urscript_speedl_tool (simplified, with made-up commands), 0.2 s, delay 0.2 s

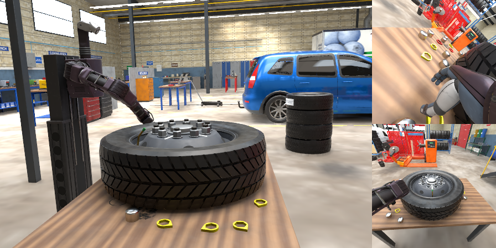R -156 420 1719, 0 100 0, 99 0 -10, 55, tips 13 5 104, 20 73 105, 5 73 105, -8 33 55, -18 33 50. Base. Camera 463, -1 17 99, 100 3 0

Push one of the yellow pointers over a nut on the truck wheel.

speedl(in_tool([-0.054, -0.024, -0.099, 0.00, 0.00, 0.26]), a=5)
rq_move(81)
set_thumb([0.000, 0.000, 0.000])
set_index([0.000, 0.000, 0.000])
set_middle([0.000, 0.000, 0.000])
set_ring([0.000, 0.000, 0.000])
set_little([0.000, 0.000, 0.000])
set_base([0.000, 0.000, 0.00])
